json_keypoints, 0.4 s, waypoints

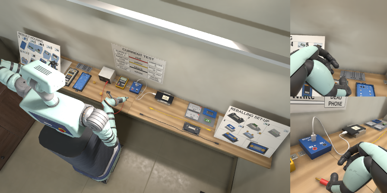R 381 -181 68, 53 24 -81, 42 -91 0, 11, tips 15 22 90, 15 56 92, 5 37 62. L 341 323 263, 39 -57 -72, -86 -51 -6, 14, tips 14 -21 91, 14 -58 92, 5 -36 62. Base. Camera -303 -631 1592, 44 17 -88, 37 -93 1
{"right": {"points": [317.1, -210.0, 165.0, 374.6, -166.7, 67.7, 387.6, -195.2, 67.8], "thumb": [14.5, 22.3, 90.4], "index": [14.6, 55.8, 91.8], "middle": [5.2, 36.6, 62.3]}, "left": {"points": [293.9, 391.6, 350.0, 326.2, 314.7, 262.2, 355.2, 332.1, 264.1], "thumb": [13.9, -20.9, 90.8], "index": [14.2, -58.5, 91.6], "middle": [5.2, -36.4, 62.5]}, "base": [0.0, 0.0, 0.000]}

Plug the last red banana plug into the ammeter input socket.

{"right": {"points": [330.4, -205.5, 91.2, 388.4, -162.3, -5.9, 401.2, -191.0, -5.9], "thumb": [15.0, 22.5, 91.1], "index": [14.6, 55.9, 91.8], "middle": [5.2, 37.1, 62.1]}, "left": {"points": [293.7, 392.3, 349.7, 326.1, 315.3, 261.9, 355.0, 332.7, 263.8], "thumb": [14.0, -21.0, 90.8], "index": [14.1, -59.0, 91.5], "middle": [5.2, -36.4, 62.6]}, "base": [-0.1, 0.2, 0.000]}
